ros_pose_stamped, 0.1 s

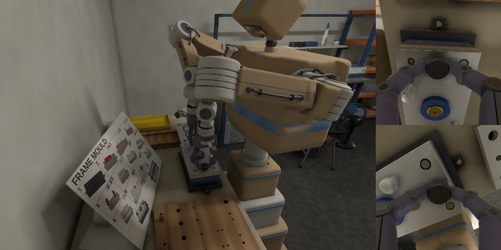R 275 -96 100, 0 0 -100, -51 -86 0, 24, tips 0 -20 145, 0 21 146. L 277 88 100, 0 0 -100, 100 9 0, 24, tips 0 19 145, 0 -21 146. Base. Camera 469 675 605, -19 -86 -47, -98 21 0
right_pose: {position: {x: 0.2753, y: -0.0957, z: 0.0995}, orientation: {x: 0.965, y: -0.263, z: -0.002, w: 0.000}}
right_gripper: {position: 0.0240}
right_thumb: {thumb_x: 0.0000, thumb_y: -0.0196, thumb_z: 0.1449}
right_index: {index_x: 0.0000, index_y: 0.0210, index_z: 0.1456}
left_pose: {position: {x: 0.2765, y: 0.0877, z: 0.0997}, orientation: {x: 0.676, y: 0.737, z: 0.001, w: 0.000}}
left_gripper: {position: 0.0240}
left_thumb: {thumb_x: 0.0000, thumb_y: 0.0194, thumb_z: 0.1451}
left_index: {index_x: 0.0000, index_y: -0.0212, index_z: 0.1460}
base: {forward: 0.0000, left: 0.0000, turn_left: 0.000}

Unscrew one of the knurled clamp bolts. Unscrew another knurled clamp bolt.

right_pose: {position: {x: 0.2744, y: -0.0963, z: 0.1003}, orientation: {x: 1.000, y: -0.008, z: -0.002, w: 0.001}}
right_gripper: {position: 0.0091}
right_thumb: {thumb_x: 0.0000, thumb_y: 0.0197, thumb_z: 0.1204}
right_index: {index_x: 0.0000, index_y: -0.0312, index_z: 0.1061}
left_pose: {position: {x: 0.2747, y: 0.0880, z: 0.1004}, orientation: {x: 0.466, y: 0.885, z: 0.000, w: 0.000}}
left_gripper: {position: 0.0091}
left_thumb: {thumb_x: 0.0000, thumb_y: -0.0183, thumb_z: 0.1209}
left_index: {index_x: 0.0000, index_y: 0.0321, index_z: 0.1056}
base: {forward: 0.0001, left: 0.0001, turn_left: 0.000}
